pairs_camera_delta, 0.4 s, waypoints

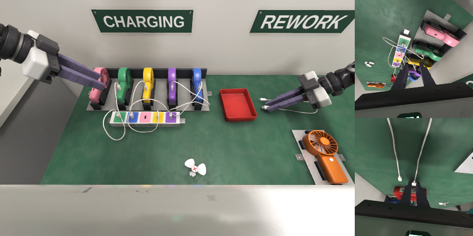R 381 -49 622, -66 35 66, -8 84 -53, 15. L -250 -117 472, 50 19 85, -50 -74 46, 38. Base. Head 0 58. Camera 530, 0 -53 -85

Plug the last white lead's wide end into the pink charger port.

R: position x=-2 y=-23 z=-84 rotation rx=-8.9 ry=+4.8 rz=+7.2 grip=-15 | L: position x=+0 y=+0 z=-1 | base forward=+0 left=+0 turn_left=+0.0 | head pan=+0.1 tilt=-0.1
